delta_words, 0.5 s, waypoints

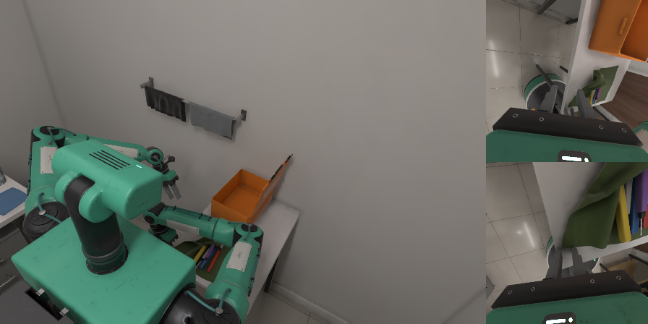R -203 1044 711, 21 97 -11, 85 -24 -47, 20. L -214 934 919, 43 87 -25, 76 -50 -42, 39. Base. Camera 1063, 6 61 79, 99 -10 0

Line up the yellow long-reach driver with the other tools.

R left 5 up 22 away 3 tipaway 1 tipleft 1 open 3 L right 0 B500500500
